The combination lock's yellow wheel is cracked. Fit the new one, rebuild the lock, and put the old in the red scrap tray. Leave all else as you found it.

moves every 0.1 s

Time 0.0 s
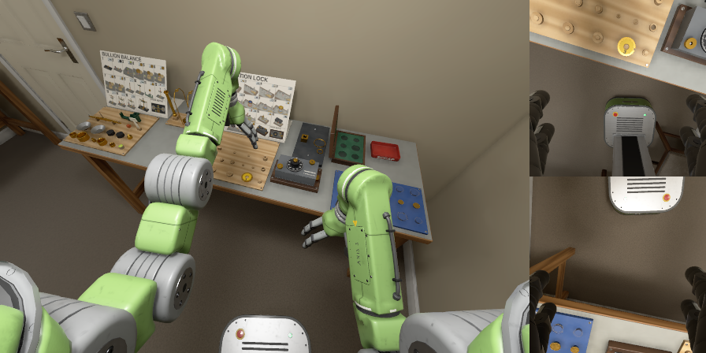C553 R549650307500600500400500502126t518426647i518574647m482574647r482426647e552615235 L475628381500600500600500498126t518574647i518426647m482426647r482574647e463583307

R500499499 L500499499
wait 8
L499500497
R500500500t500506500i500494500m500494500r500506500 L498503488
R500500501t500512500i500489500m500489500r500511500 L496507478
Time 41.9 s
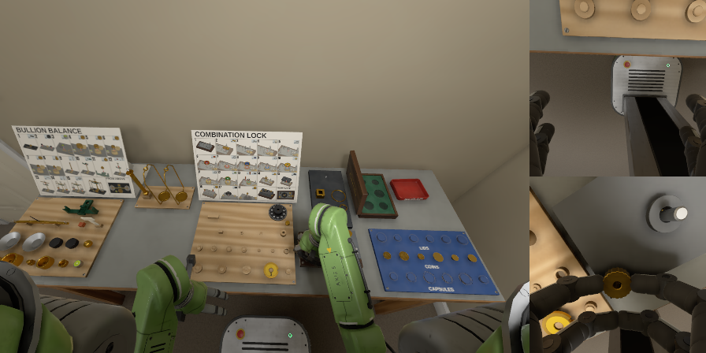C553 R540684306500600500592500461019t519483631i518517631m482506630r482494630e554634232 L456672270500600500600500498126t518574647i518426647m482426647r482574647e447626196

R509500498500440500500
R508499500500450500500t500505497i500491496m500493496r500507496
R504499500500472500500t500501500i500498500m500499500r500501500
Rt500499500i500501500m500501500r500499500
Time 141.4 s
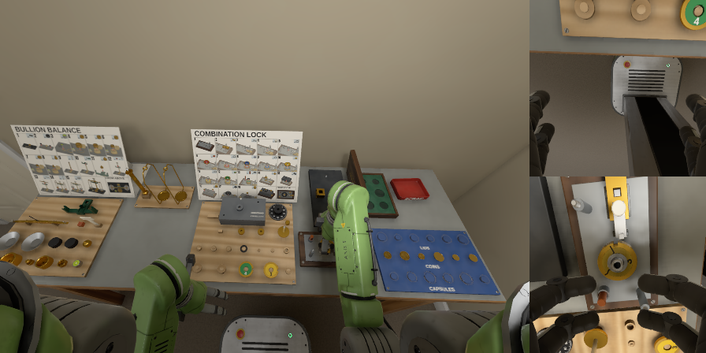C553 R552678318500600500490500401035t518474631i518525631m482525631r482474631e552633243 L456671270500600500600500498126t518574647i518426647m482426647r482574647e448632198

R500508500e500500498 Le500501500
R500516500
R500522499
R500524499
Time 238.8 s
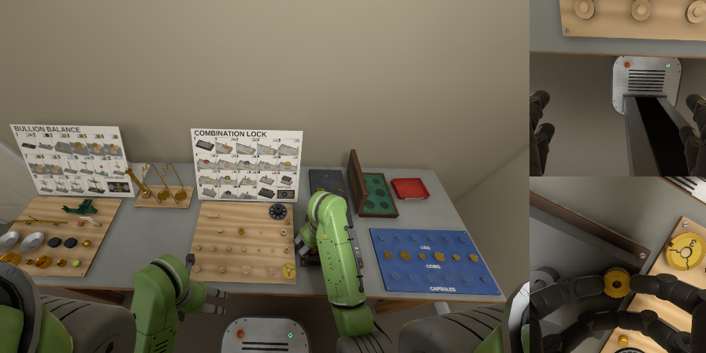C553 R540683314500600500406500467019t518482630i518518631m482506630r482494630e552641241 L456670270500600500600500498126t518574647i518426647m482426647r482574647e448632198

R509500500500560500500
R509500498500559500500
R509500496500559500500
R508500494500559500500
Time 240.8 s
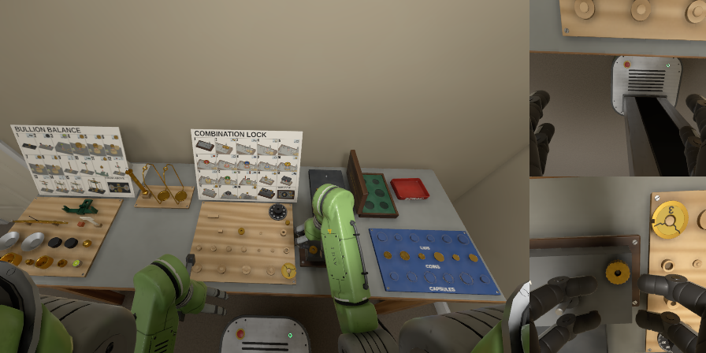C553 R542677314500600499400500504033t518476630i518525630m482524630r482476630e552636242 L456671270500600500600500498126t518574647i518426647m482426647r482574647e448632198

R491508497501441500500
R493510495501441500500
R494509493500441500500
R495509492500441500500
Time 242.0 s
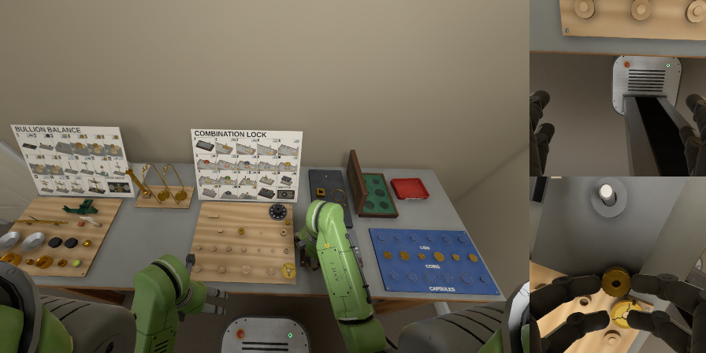C553 R538683308500600500539500408025t518478631i518519631m482515630r482485630e553631234 L456671270500600500600500498126t518574647i518426647m482426647r482574647e448632198

Rm500495500r500505500
Rm500495500r500505500
Rm500495500r500505500
Rm500495500r500505500
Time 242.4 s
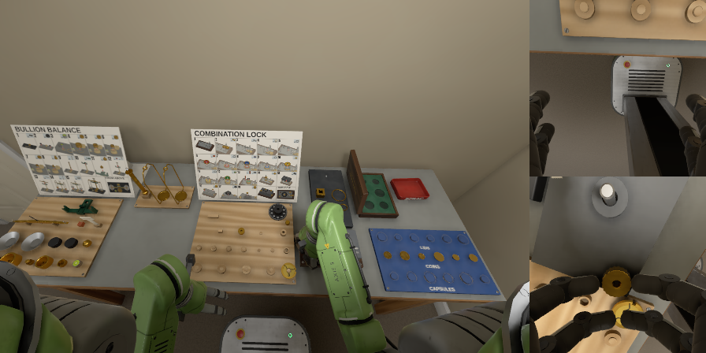C553 R538683308500600500539500408026t518477631i518519630m482509630r482491631e553631234 L456671270500600500600500498126t518574647i518426647m482426647r482574647e448632198

Rm500495500r500505500
Rt500506499i500496499m500497498r500503498
Rt500509498i500491497m500494496r500507496
R500500500500502500500t500510497i500489495m500491494r500509494
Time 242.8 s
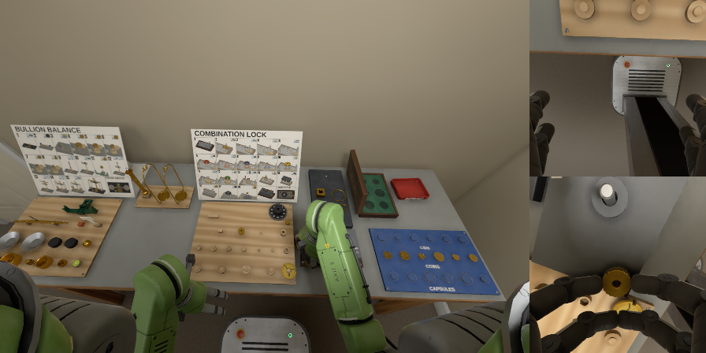C553 R538683308500600500539500408021t518481630i518518630m482506630r482494630e553631234 L456671270500600500600500498126t518574647i518426647m482426647r482574647e448632198

R500500503500519500500m500492495
R499500506500541500500t500508497i500490496m500491495
R500500508500553500500
R502500508500556500500t500507497m500492496
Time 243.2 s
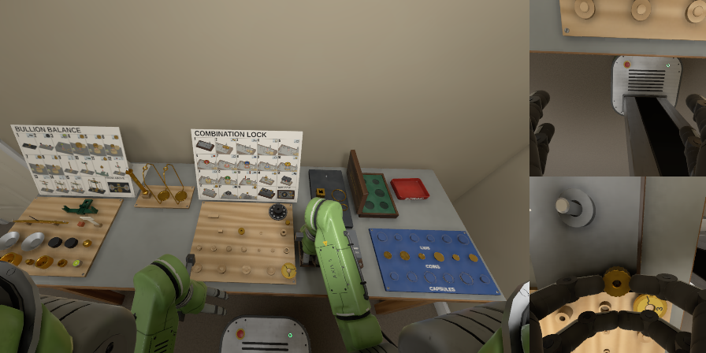C553 R537683311500600500489500401020t518482631i518518630m482506630r482494630e553633236 L456671270500600500600500498126t518574647i518426647m482426647r482574647e448632198

R504500508500557500500
R505500507500557500500
R506500505500557500500i500490496
R508500504500557500500
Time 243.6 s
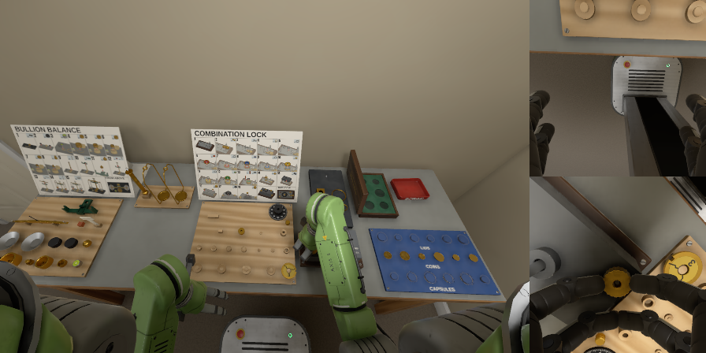C553 R539683314500600500418501442020t518482631i518518631m482506630r482494630e552637240 L456671270500600500600500498126t518574647i518426647m482426647r482574647e448632198

R508500502500556501500
R509500500500556500500
R509500499500557500500
R508500497500557500500
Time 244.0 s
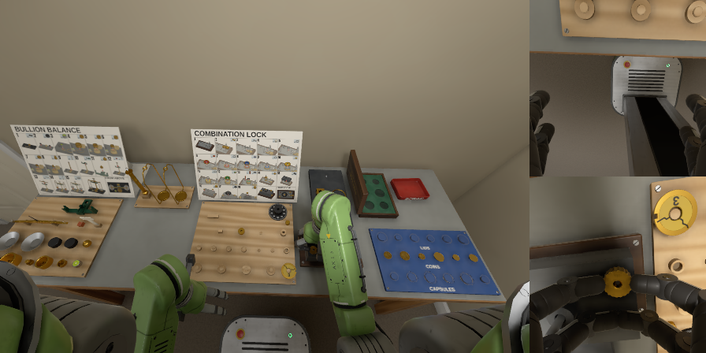C553 R543683314500600500403500523020t518483631i518518631m482506630r482494630e552640241 L456671270500600500600500498126t518574647i518426647m482426647r482574647e448632197

R507500495500556500500
R507500494500556500500
R505500493500557500500
R503500492500556500500
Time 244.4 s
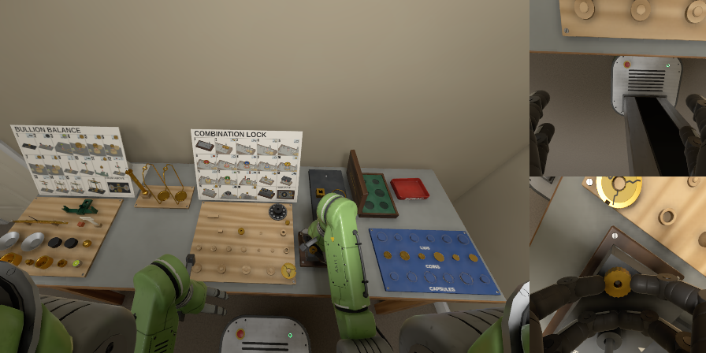C553 R545683312500600500453500588020t518483631i518518631m482506630r482494630e552643239 L456671270500600500600500498126t518574647i518426647m482426647r482574647e448632198

R503500495500538499500
R502500498500515500500
hold
hold
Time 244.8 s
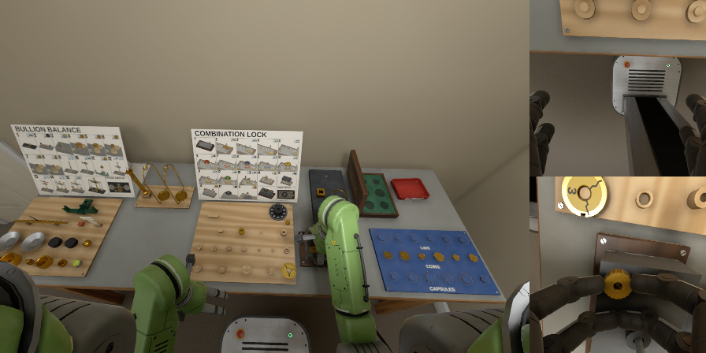C553 R546683311500600500485500599020t518483631i518518631m482506630r482494630e552644238 L456671270500600500600500498126t518574647i518426647m482426647r482574647e448632198

R502500499500508500500
R502500498500516500500
R502500498500512500500
hold
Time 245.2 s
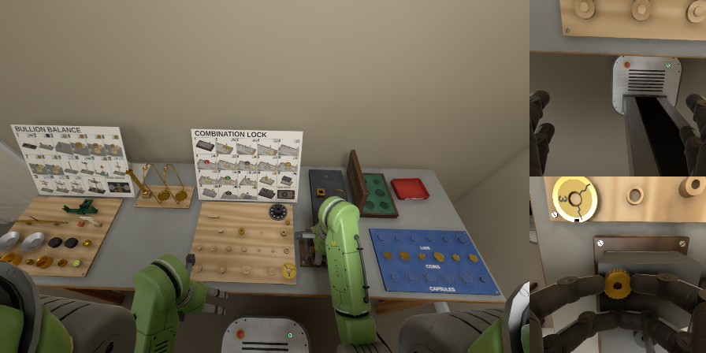C553 R546683310500600500500500600020t518483631i518518631m482506630r482494630e552645237 L456671270500600500600500498126t518574647i518426647m482426647r482574647e448632198

hold
R501499500t500505498i500492497m500494497r500506497
R501498500t500502499i500497499m500498499r500502499
Rt500499500i500501500m500501500r500499500
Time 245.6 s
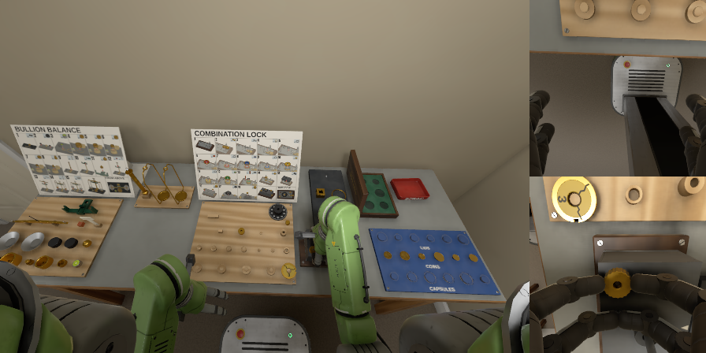C553 R546683310500600500501500600020t518482631i518518631m482506630r482494630e552645237 L456671270500600500600500498126t518574647i518426647m482426647r482574647e448632198

Rr500499500
Rt500498500i500501500m500502500r500498500
Rt500498499i500502499m500502499r500498499
Rt500495500i500506500m500507500r500493500
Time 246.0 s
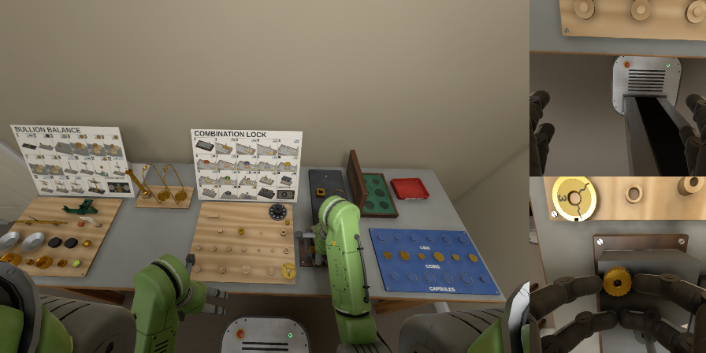C553 R546683310500600500501500600025t518480631i518520631m482508630r482492630e552645238 L456671270500600500600500498126t518574647i518426647m482426647r482574647e448632198

Rt500493500i500509499m500515500r500485500
Rt500496500i500505500m500514501r500486501
Rt500500499i500501499
R500497500i500497499r500496500
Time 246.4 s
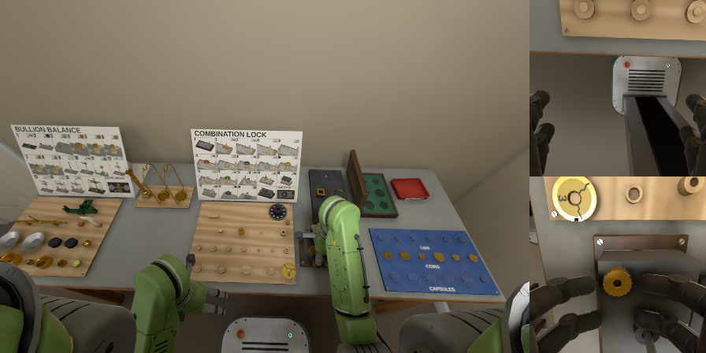C553 R546683310500600500500500600036t518475630i518527631m482523631r482477631e552645238 L456671270500600500600500498126t518574647i518426647m482426647r482574647e448632198

R500492500t500501500i500497500e500492500 Le500501500
R493488502500494500500m500501500r500499500
R480486507500483500500m500501500r500499500
R468489512500470500500
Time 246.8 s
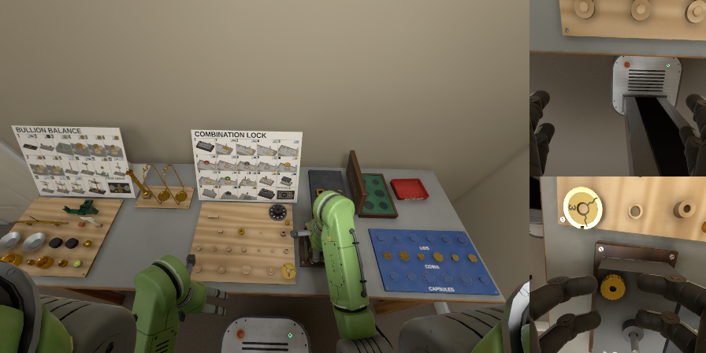C553 R542679312500600500489500599033t518476631i518524631m482524631r482476631e552642240 L456672270500600500600500498126t518574647i518426647m482426647r482574647e447633198

R459496515500460500500
R454503517500455500500
R453507518500453500500
R453509517500453501500
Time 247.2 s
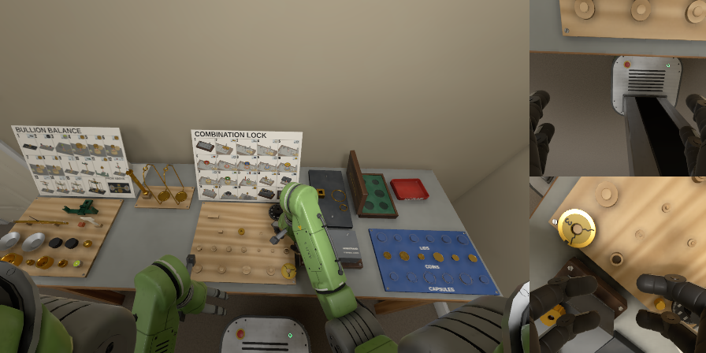C553 R521680319501600499425501566033t518476631i518524631m482524631r482476631e548640250 L456672270500600500600500498126t518574647i518426647m482426647r482574647e448633198

R454510516500453501500
R454509517501453501500
R454509517501453502500
R454509517500452502500
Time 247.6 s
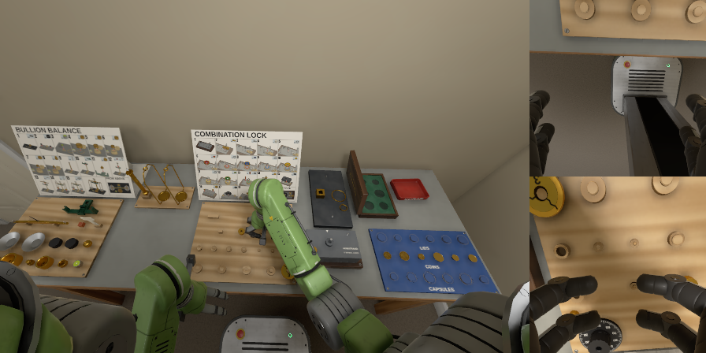C553 R501685327501600499400501502033t518476631i518524631m482524631r482476631e540639261 L456672270500600500600500498126t518574647i518426647m482426647r482574647e448633198

R454510516500453501500
R455510516501453501500e476478522 Le499500500
R457509516501453502500
R463507513501457502500
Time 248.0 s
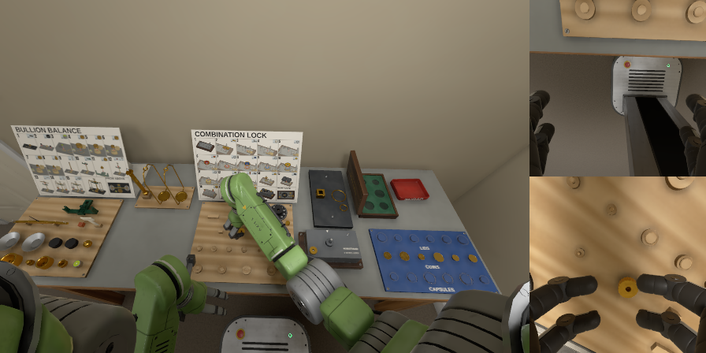C553 R482689333501600499422500437033t518476631i518524631m482524631r482476631e529631271 L456672270500600500600500498126t518574647i518426647m482426647r482574647e448633197

R473505510501464502500
R485503506501476501500
R495501503501490501500
hold
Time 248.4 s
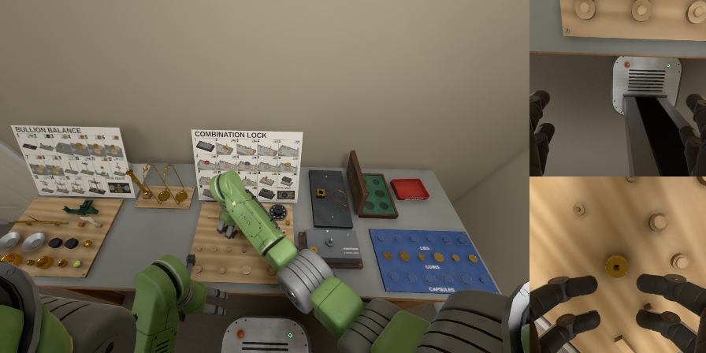C553 R476690336501600500444500417033t518476631i518524631m482524631r482476631e524628276 L456672270500600500600500498126t518574647i518426647m482426647r482574647e448633197

R501499499
hold
R501501499e501506500 Le500505501
R502504500
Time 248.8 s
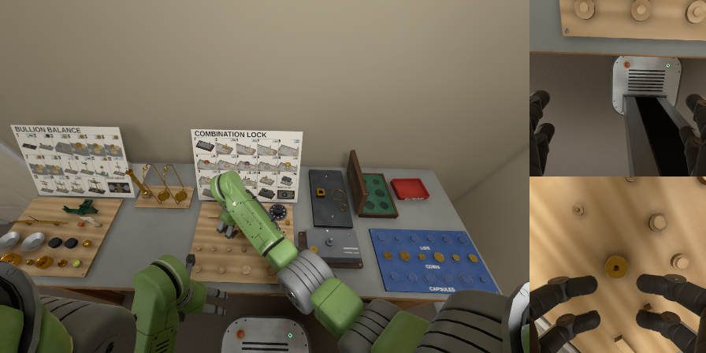C553 R476690336500600500443500418033t518476631i518524631m482524631r482476631e524628276 L456671270500600500600500498126t518574647i518426647m482426647r482574647e448632198

R502510500
R501517500
R501521499
R501518499
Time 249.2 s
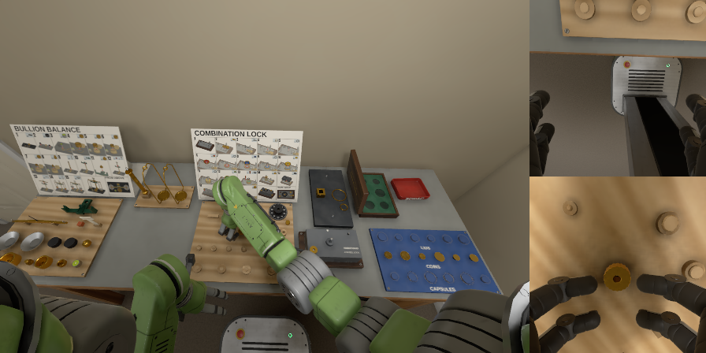C553 R476697336500600500443500418033t518476631i518524631m482524631r482476631e524630276 L456671270500600500600500498126t518574647i518426647m482426647r482574647e448633198

R501511499t500505500i500495500m500495500r500505500
R501506499
Rt500504500i500495500m500495500r500505500
R501500499t500503500i500495500m500495500r500505500
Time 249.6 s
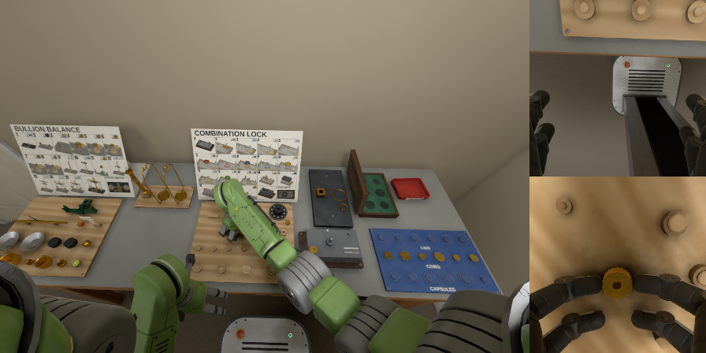C553 R476700336500600500443500418023t518480631i518519631m482519631r482481631e524631276 L456671270500600500600500498126t518574647i518426647m482426647r482574647e448633198

Ri500499500m500495500r500505500
Rt500499499i500497499m500498499r500502499
Rt500502498i500493496m500495497r500505497
Rt500505496i500488493m500491494r500509494
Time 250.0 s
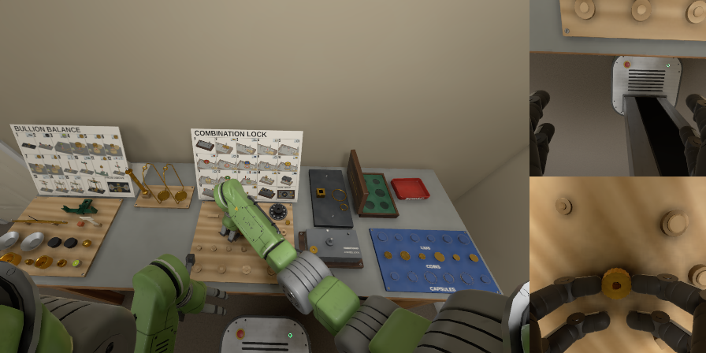C553 R476700336500600500443500418021t518481630i518517630m482514629r482486629e524631276 L456671270500600500600500498126t518574647i518426647m482426647r482574647e448633198

Rt500506496i500488494m500491495r500509495
Rt500509497i500487495m500492497r500508497
Rt500509497i500487495m500495499
Rr500503500
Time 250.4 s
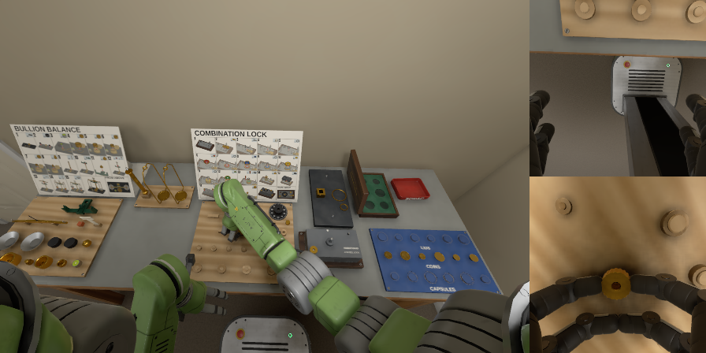C553 R476700336500600500443500418019t518482630i518517630m482506626r482493626e524631276 L456671270500600500600500498126t518574647i518426647m482426647r482574647e448633198

hold
Rt500507496i500489495m500499500r500501500
R501499499t500505498i500492497m500502502r500498502
R501496499t500503498i500493498m500504502r500496502
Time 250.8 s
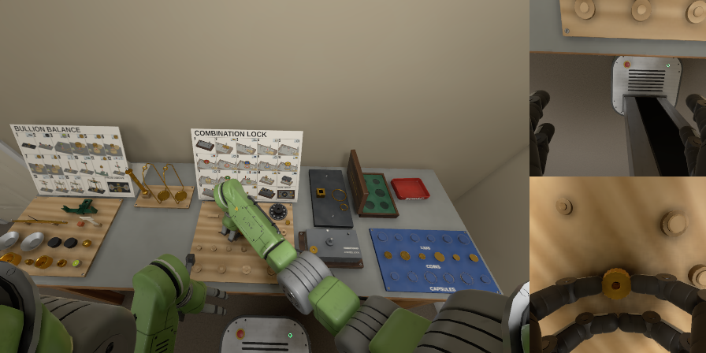C553 R476699336500600500443500418020t518482631i518517631m482508627r482492627e524631276 L456671270500600500600500498126t518574647i518426647m482426647r482574647e448633198

R503491499500499500500t501503499i500494498m500504502r500496502
R512484498500497500500t501502499i500495498m500504502r500496502
R524479496500494500500
R536479494500491500500t500504498i500494498m500501500r500499500
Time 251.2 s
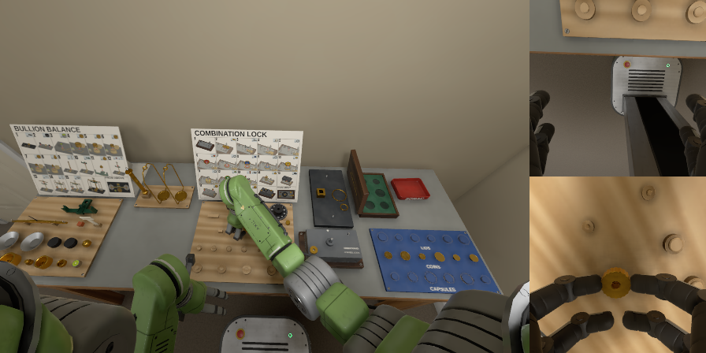C553 R483692335500600501449500414021t519481631i518517631m482512629r482488629e528631273 L456671270500600500600500498126t518574647i518426647m482426647r482574647e448633198

R545482494500489500500i500493497m500499499r500501499
R549484493499489500500t500506497i500492496m500497498r500503498
R549485493499489499500i500490495m500496498r500504498
R549486493500488499500t500507497i500489495m500496498r500504498
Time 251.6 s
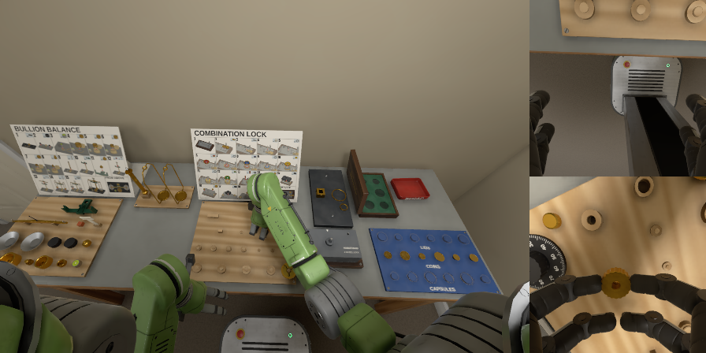C553 R503686332499600501464500407020t519481630i518517631m482509627r482491627e538633265 L456671270500600500600500498126t518574647i518426647m482426647r482574647e448633198

R549486493500488499500
R549485493499488499500i500490496m500499500r500501500
R549485494499489499500t499505497i500491496m500501500r500499500
R549485494499489499500t499505498i500492497m500502501r500498501
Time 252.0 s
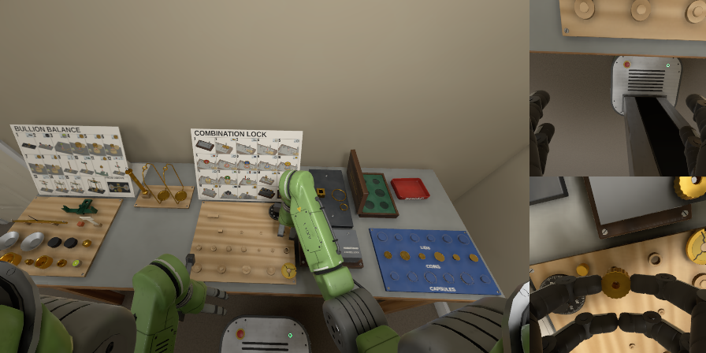C553 R524679330499600500480500402020t518481631i518517631m482508627r482492627e546631258 L456671270500600500600500498126t518574647i518426647m482426647r482574647e448633198

R549486493500488499500t500504498i500493497m500503501r500497501e511487486 Le500501500
R549486493500488499500i500494498m500503502r500497502
R549486493500488499500t500503498
R549489493499488499500
